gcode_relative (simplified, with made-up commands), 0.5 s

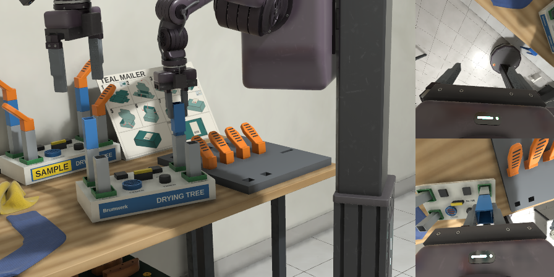R 434 -241 222, 0 -1 -100, -71 -70 1, 31. L 334 387 433, 0 0 -100, 0 -100 0, 110. Base. Camera -279 1340 616, 36 -90 -26, -93 -36 -4

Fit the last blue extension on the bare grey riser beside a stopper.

T1 G91 G1 X0.6 Y0.1 Z-11.0 A0.0 B0.0 C0.0 S0.1
